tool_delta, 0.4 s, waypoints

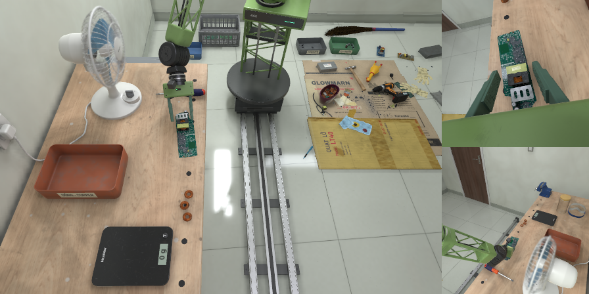R -138 848 698, 11 67 -74, -99 0 -15, 64. Base. Camera 898, 1 83 56, 100 -1 0

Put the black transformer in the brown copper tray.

R484500528497500503494 B500500500
